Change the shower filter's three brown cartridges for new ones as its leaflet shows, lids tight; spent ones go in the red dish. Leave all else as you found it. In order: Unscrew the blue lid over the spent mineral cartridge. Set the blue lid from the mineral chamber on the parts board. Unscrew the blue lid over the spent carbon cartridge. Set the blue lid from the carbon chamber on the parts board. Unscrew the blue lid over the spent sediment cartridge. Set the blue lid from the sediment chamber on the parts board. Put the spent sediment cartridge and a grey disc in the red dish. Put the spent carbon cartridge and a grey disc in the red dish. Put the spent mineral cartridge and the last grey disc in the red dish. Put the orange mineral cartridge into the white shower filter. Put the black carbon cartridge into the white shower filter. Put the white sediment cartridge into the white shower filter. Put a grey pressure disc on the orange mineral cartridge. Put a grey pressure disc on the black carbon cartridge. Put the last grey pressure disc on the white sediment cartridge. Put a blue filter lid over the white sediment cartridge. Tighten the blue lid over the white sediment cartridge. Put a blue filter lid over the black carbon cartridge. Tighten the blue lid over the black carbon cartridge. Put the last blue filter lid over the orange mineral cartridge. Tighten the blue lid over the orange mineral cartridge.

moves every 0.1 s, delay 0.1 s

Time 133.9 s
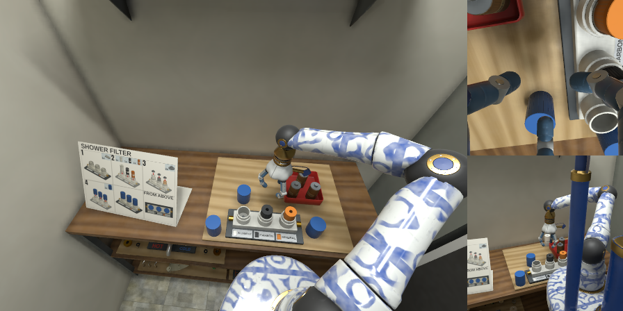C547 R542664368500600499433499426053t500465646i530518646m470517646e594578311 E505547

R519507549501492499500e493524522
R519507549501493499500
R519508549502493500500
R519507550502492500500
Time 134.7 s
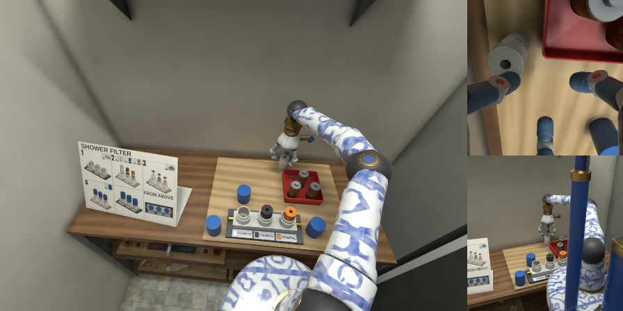C547 R558670408499600498450498413053t500465646i530518646m470517646e582597330 E504547

R508503519501497498500
R504501510
hold
hold
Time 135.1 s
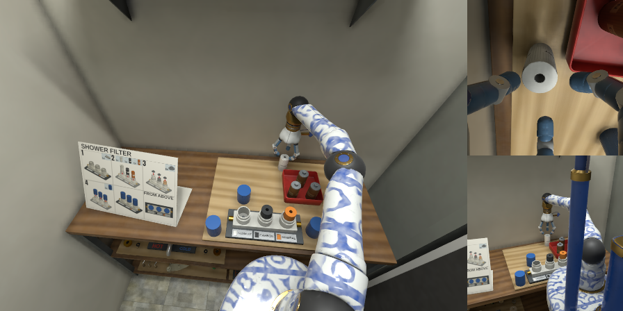C547 R561671415500600499454499411053t500465646i530518646m470517646e572604336 E505547

R499500500501500500500
hold
hold
R502505502500513500500
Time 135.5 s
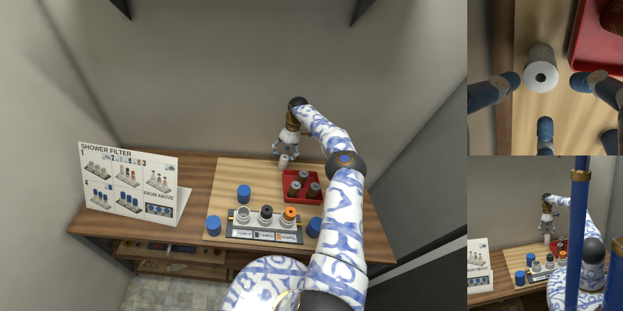C547 R561671415500600500454500411053t500465646i530518646m470517646e573603336 E505547

R504512503500524500500
R503520503500520500500
R502525502500511499500t500502500i499499500m502499500
R501523501500505499500t500504500i497498500m504498500
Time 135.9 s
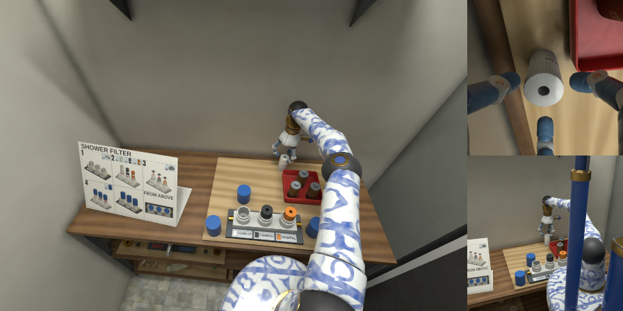C547 R562678417500600499432499426053t500465646i530518646m470518646e571606336 E505547

R500517500t500504500
R500508500t500504500i497498500m503498500
Rt500504500i497498500m503498500
Rt500504500m503498500
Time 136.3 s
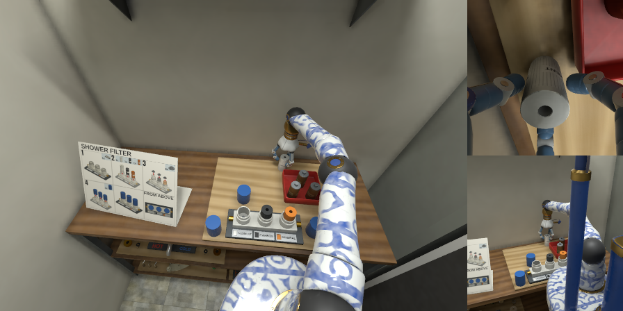C547 R562684417500600499430500428045t500470646i527516646m474515646e571610337 E505547

Rt500504500i497498500m503498500
Rt500504500i497498500m503498500
Rt500504500m503498500
R500499500t500501500i500500501m500499500
R500493500t500508497i490494496m510494496
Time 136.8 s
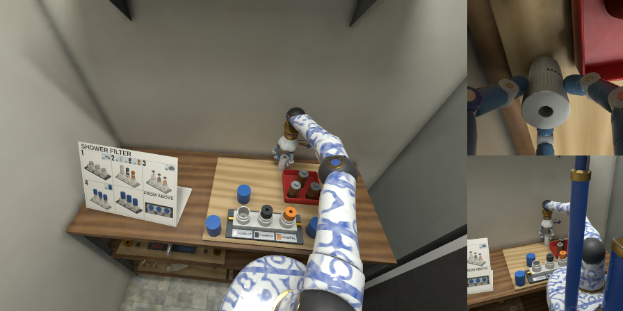C547 R562684417500600500431500428038t500474647i524514646m477514646e571610337 E505547

R500484499t500516493i480488490m520488490
R500469499e503487497
R498457497t500514494i483490492m518490491
R491455488t500515494i482490492m520489490
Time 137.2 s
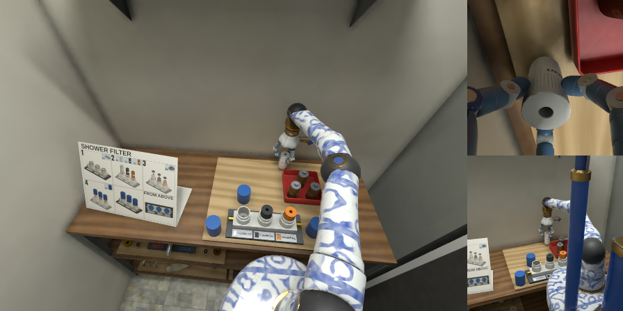C547 R562676417500600500431500428034t500476646i522513646m478513646e571606336 E505547

R483460477t500517492i479489489m522488488
R477472467500500501500t500519491i477487487m524486486
R471485460t500519491i476487487m525485485e524473478
R469492456e520478480
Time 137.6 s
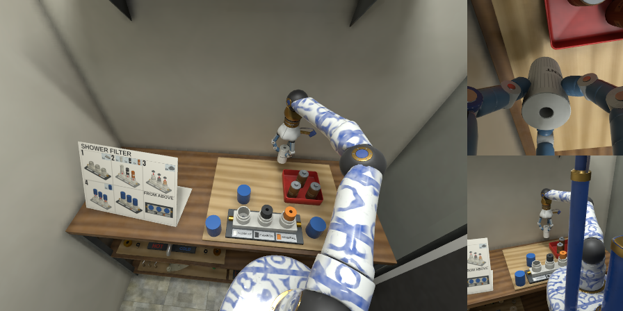C547 R554659405501600501431501428033t500476646i522513645m478513646e581589327 E505547

R468495455e514479482
R468497455e510481484
R468497455e506482486
R468496456e503484488
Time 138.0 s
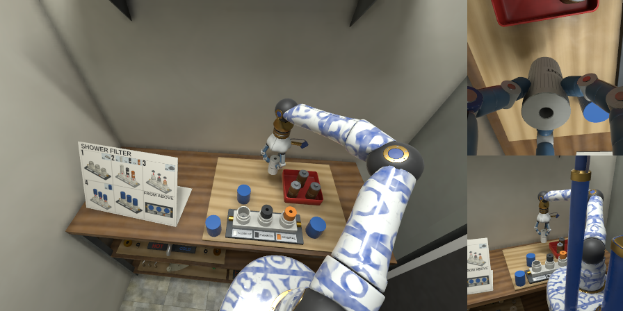C547 R542658388501600501431502428033t500476646i522513645m478513646e586582321 E505547

R468496456e501485490
R468497456
R468497456498500501500
R468497456
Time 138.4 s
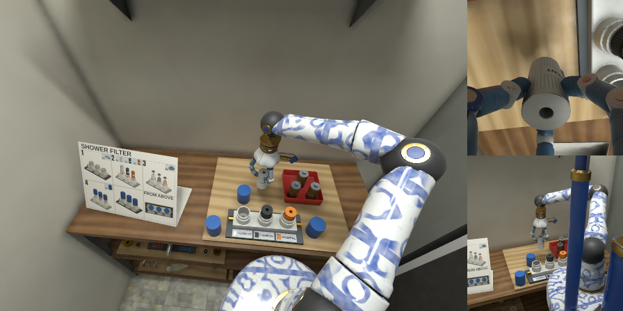C547 R526656367501600501431502428033t500476646i522513645m478513646e585572315 E505547

R468496456e492487495
R471497460e492490497
R476499467e491492499
R484504479
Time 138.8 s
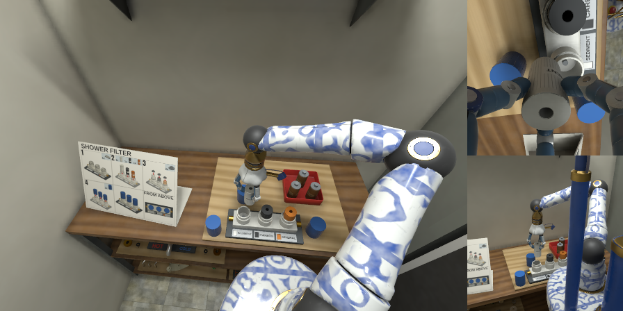C547 R515655351501600501431501428033t500476646i522513645m478513646e582567314 E505547

R492509489
R497507496t500516493i479489490m523487488
Rt500513495i483492493m518490491
hold
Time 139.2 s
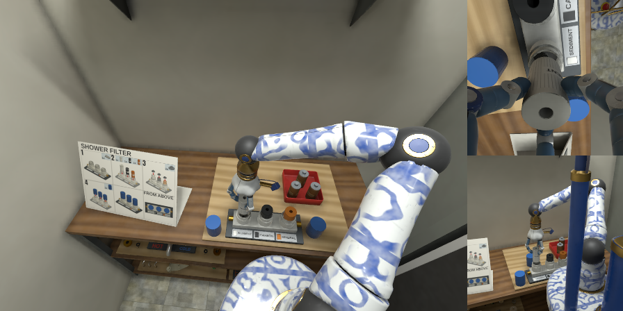C547 R511658345500600500431500428034t500476646i522513645m478513646e580566314 E505547

Ri483492492
R500500500
R500504499
R501509499
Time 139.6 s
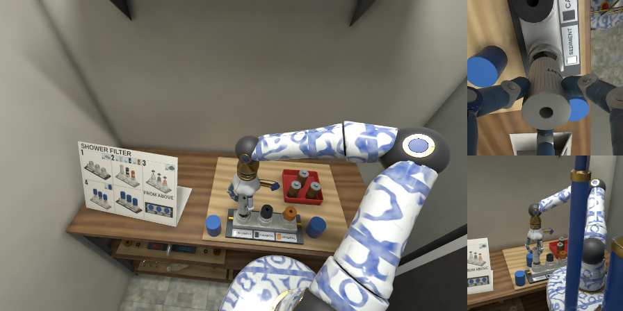C547 R511658345500600500431500428034t500476646i522513646m478513646e580566315 E505547

R501511500
R501511500
R500506499
hold
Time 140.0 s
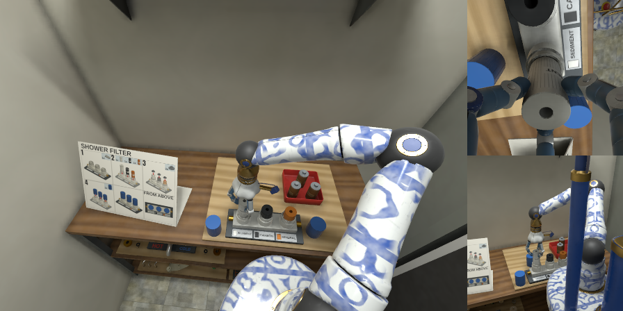C547 R511662345500600500431500428034t500476646i522513646m478513646e580568316 E505547

hold
hold
R500503501
R501507501
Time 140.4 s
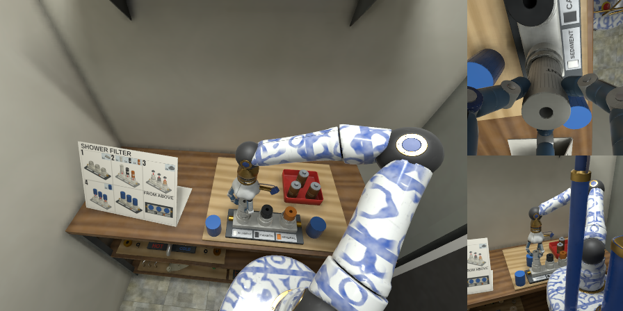C547 R511663344500600500431500428034t500476646i522513646m478513646e580568316 E505547

R500509500
R500508499
R500505500
hold
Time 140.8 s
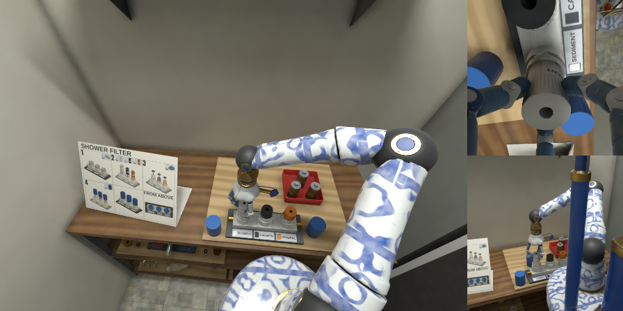C547 R511666345500600500431500428034t500476646i522513646m478513646e579569317 E505547

hold
hold
R500504500
R500509500
R501513500e501508506
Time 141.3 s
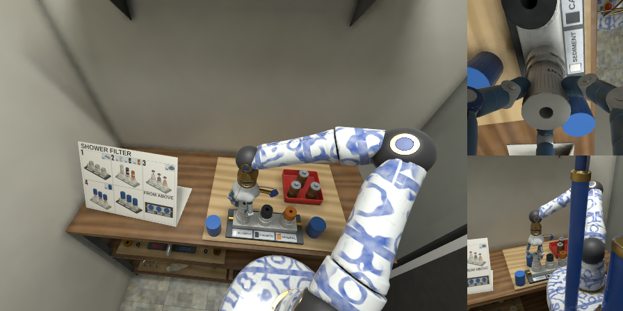C547 R511667345500600500431500428034t500476646i522513646m478513646e579570318 E505547

R501514500e501510507
R500512500
R500508499t500510496i486495494m514492493
R500504499t500503499i495498499m505497499
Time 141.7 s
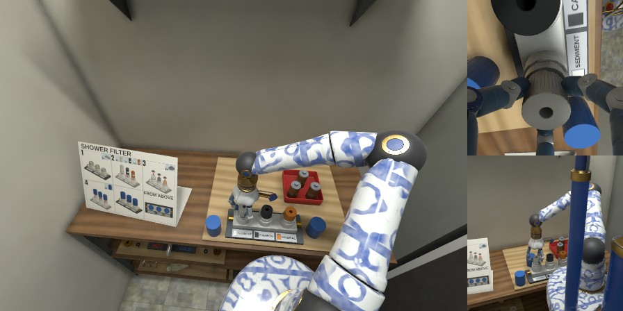C547 R511674345500600500431500428034t500476646i522513646m478513646e579574321 E505547

R500501500t500499500i501500500m500501500
Rt500499500m500501500
Rt500498500i502501500m499501500
Rt500498500i502501500m498501500
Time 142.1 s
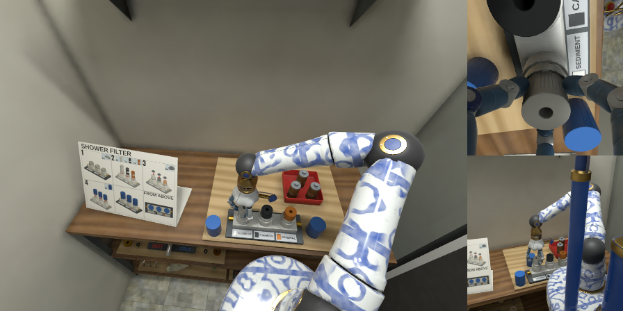C547 R511674345500600500431500428038t500474646i524514646m476514646e579574321 E505547

Rt500493500i505503500m495503500
Rt500493500i506503500m494503500
Rt500494500i504502500
hold
hold
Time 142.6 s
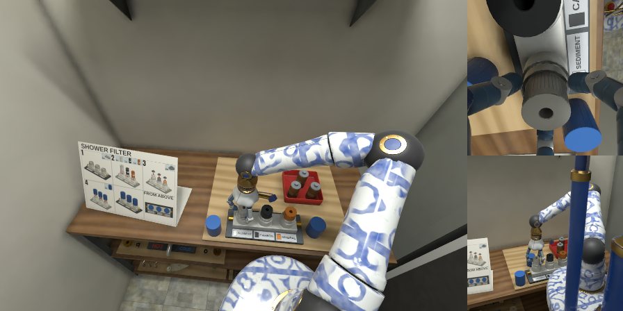C547 R511674345500600500431500428051t500467646i529517646m471517647e579574321 E505547

hold
R500492500
R500484500
R501475501
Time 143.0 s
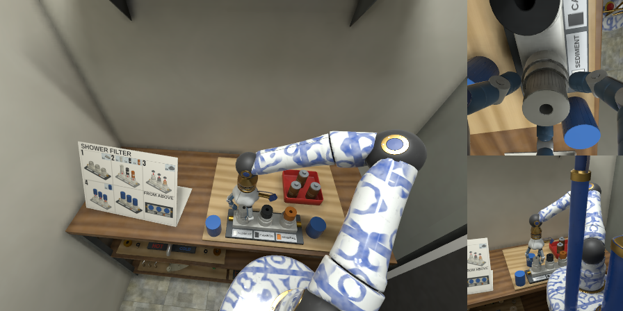C547 R511671345500600500431500428053t500466646i529517646m470517647e579572320 E505547

R504470502i501501500
R515478506
R527490510500501500500t500502500i498499500m502499500e520501486
R539498515500503500500t500508500i493496500m507496500e525506484
